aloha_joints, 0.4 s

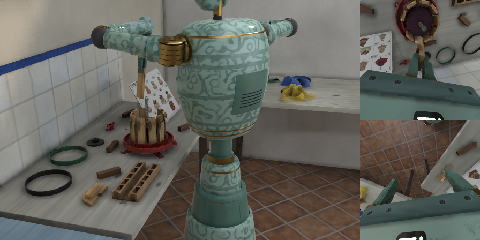R joints 118 85 -118 123 -123 105 -164, 339 -400 328, 0 -1 -100, 20 98 -1, 110. L joints 101 33 -91 110 138 -124 132, 410 144 386, 2 15 -99, -21 97 14, 10. Torso joints 451. Base. Camera -1166 1125 821, 74 -57 -35, -61 -79 -2
[1.766, 0.574, -1.582, 1.916, 2.407, -2.157, 2.297, 0.09, 2.067, 1.479, -2.060, 2.142, -2.144, 1.835, -2.865, 1.00, 0.451, 0.000, 0.000, 0.000]

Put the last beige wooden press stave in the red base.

[1.736, 0.332, -1.687, 1.725, 2.356, -2.033, 2.651, 0.00, 2.058, 1.475, -2.080, 2.140, -2.141, 1.803, -2.848, 1.00, 0.459, 0.000, 0.000, 0.000]
